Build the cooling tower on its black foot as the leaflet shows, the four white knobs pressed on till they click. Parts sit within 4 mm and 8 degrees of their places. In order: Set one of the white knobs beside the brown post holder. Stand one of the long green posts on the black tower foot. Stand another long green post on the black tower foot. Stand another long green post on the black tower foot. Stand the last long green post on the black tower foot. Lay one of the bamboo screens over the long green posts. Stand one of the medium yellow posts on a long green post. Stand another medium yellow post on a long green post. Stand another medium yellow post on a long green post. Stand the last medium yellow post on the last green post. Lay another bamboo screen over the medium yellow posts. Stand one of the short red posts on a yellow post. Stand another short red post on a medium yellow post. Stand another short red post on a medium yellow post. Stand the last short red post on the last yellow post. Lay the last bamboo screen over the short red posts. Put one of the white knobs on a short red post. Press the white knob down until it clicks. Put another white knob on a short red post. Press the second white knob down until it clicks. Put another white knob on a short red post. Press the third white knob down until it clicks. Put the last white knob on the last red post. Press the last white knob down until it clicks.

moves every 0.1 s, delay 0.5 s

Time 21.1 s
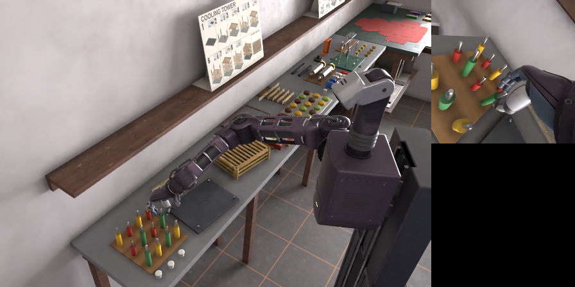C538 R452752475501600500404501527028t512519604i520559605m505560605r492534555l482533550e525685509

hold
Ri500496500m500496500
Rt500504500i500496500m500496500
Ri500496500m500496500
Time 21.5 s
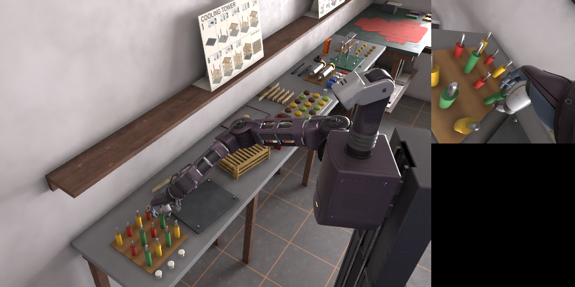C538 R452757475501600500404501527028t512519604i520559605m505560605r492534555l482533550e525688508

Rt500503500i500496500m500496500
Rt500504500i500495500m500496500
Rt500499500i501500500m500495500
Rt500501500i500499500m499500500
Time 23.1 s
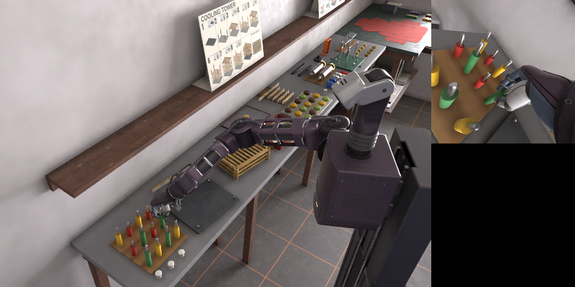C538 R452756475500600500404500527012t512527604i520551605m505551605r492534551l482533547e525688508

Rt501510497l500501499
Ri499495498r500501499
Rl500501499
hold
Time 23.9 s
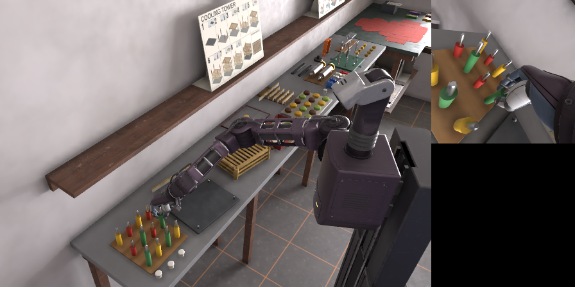C538 R453756475500600500404500527012t513527604i520551605m505551605r492535548l482535543e525688508

R507468509i499494498
R518471524
R529479539
R536487549
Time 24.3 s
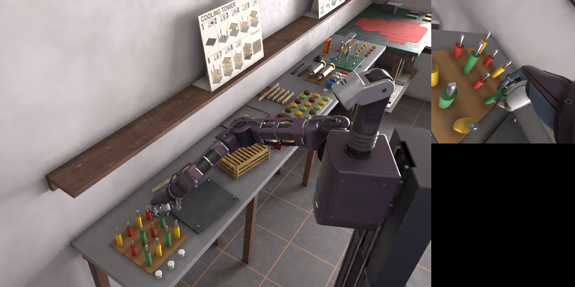C538 R453755475500600500404500527011t513527604i520551605m505551605r492536547l482535543e525688508

R538491552e539488544
R537493552e543488541
R537495552e547489538
R537497551e548490533
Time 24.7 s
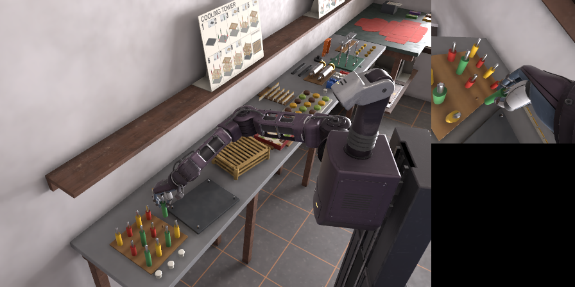C538 R457745481500600500404500527011t513527604i520551605m505551605r491536547l482535543e527681515

R538500551
R537503551
R537506551
R532509545
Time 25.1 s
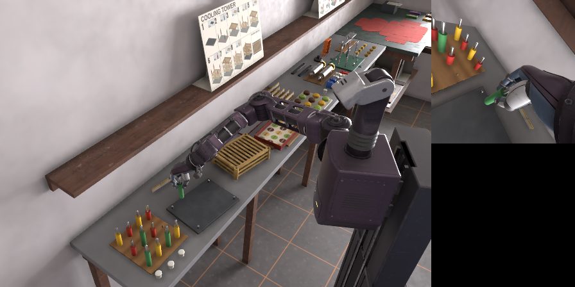C538 R469742498500600500404500527011t513527604i520551605m505551605r491536547l482535543e542677532

R526512536t500510497
R516515522
R508515511
R503512502
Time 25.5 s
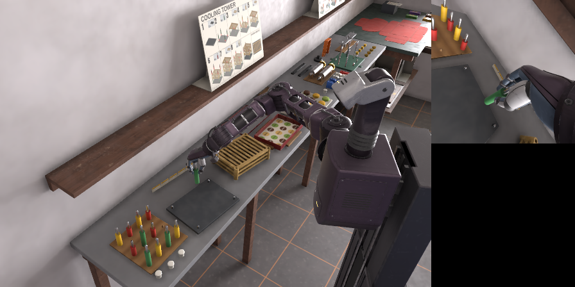C538 R484742521500600500404500527011t513527604i520551605m505551605r491536547l482535543e561674543

R501508500
hold
hold
hold
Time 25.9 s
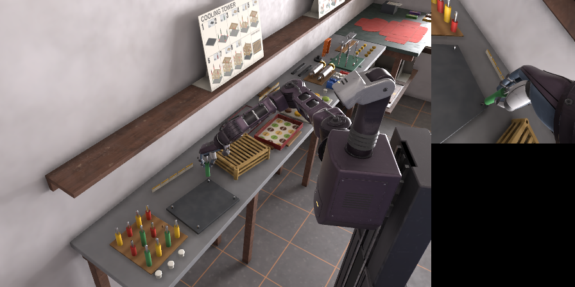C538 R493747533500600500404500527011t512527604i520551605m505551605r491536547l482535543e573673548

R500501497
R501503496
R501505496
R501506497
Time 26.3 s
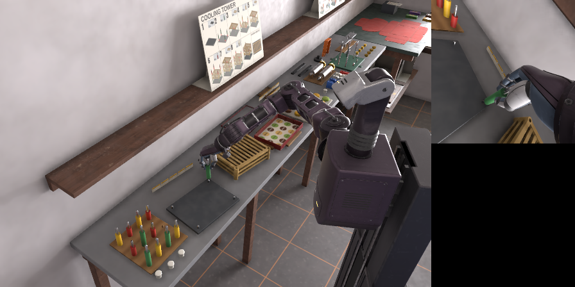C538 R494750534500600500404500527011t512527604i520551605m505551605r491536547l482535543e573675547

R501507498
R500507499
R500508499
R500509499
R501507498
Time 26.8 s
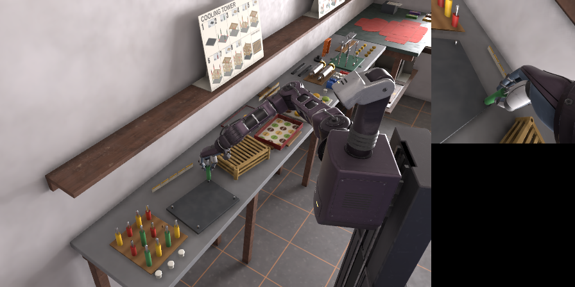C538 R494751533500600500404500527011t512527604i520551605m505551605r491536547l482535543e573675547

hold
R501501499
hold
hold
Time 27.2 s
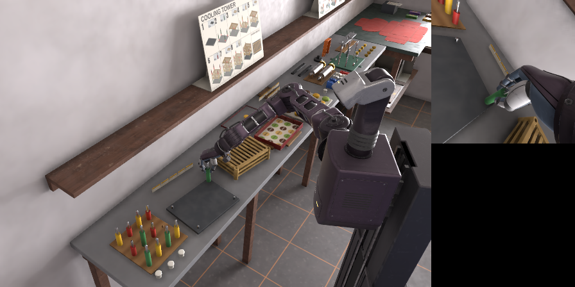C538 R494754533500600500404500527011t512527604i520551605m505551605r491536547l482535543e572676547

Rt500505499i500497499m500498499
Rt501500500i500500501m500499500
Rt500498500i500502500m500502500
Rt500497500i500504500m500504500
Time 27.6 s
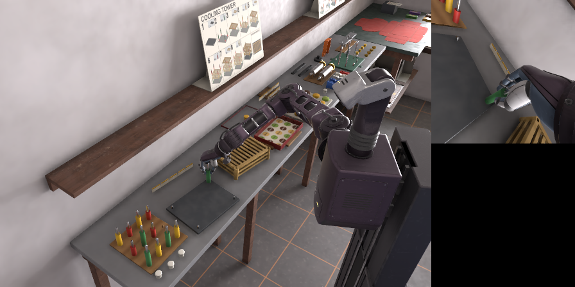C538 R494755533500600500404500527011t512527604i520551605m504551605r491536547l482535543e571677547

hold
hold
Ri500502500r500499502l500500501
Rm500501501r500498505l500499503
